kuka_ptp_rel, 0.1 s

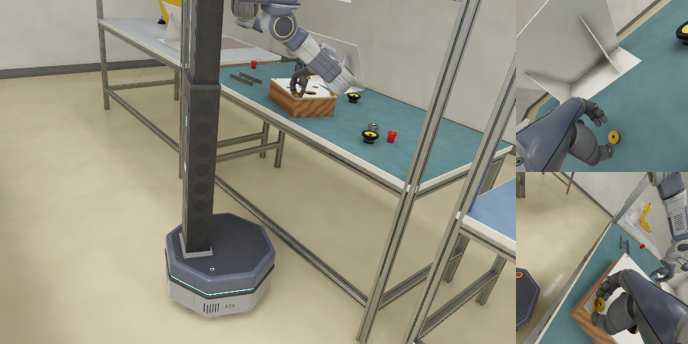R joints 1 56 -79 79 77 -63 -41, 349 158 934, 0 -1 -100, -32 95 -1, 28, tips 15 25 125, 24 68 126, 6 68 126, -10 40 64, -21 39 58. L joints 69 71 -103 46 79 -31 9, 543 595 876, 0 0 -100, -91 -42 0, 38, tips 15 -20 125, 24 -73 126, 6 -73 125, -10 -40 66, -21 -39 59. Torso joints 669. Base. Camera -398 -1528 1502, 30 83 -48, 95 -28 10

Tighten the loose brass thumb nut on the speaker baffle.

R: PTP_REL {A1 -4.32, A2 2.11, A3 1.50, A4 -6.32, A5 4.58, A6 -5.85, A7 -12.33}
R: GRIP(27.6)
L: GRIP(38.2)
